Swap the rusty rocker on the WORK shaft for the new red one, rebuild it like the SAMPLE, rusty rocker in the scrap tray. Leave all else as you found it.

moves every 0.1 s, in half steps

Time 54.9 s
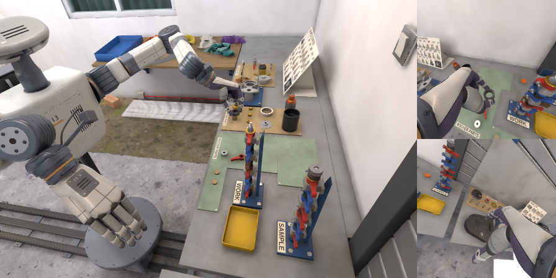C542 R444606315500600500588500452096t515488623i521606624m504606625r487607622l472604602e347579297 L512632434523587455410500456013t516474625i516436626m507455563r490458556l478458551e449594522

L485594560
L485594560
L485594560
L485594560
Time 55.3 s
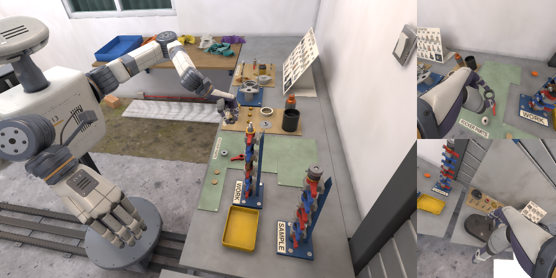C542 R444606315500600500588500452096t515488623i521606624m504606625r487607622l472604602e347579297 L509652446523587455410500456013t516474625i516436626m507455563r490457556l478458551e442603532

L485594560
L487594561
L487594561
L485594560
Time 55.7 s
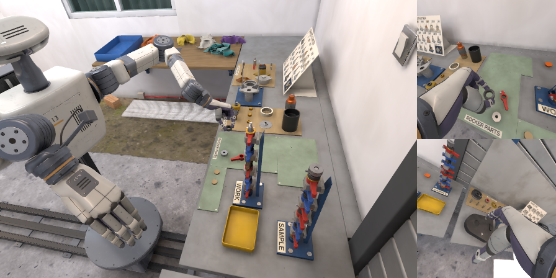C542 R444606315500600500588500452096t515488623i521606624m504606625r487607622l472604602e347579297 L506671459522587456410500456013t516474625i516436626m507455563r490457556l478458551e434610540

L487592553
L491590541
L493584525
L496580513
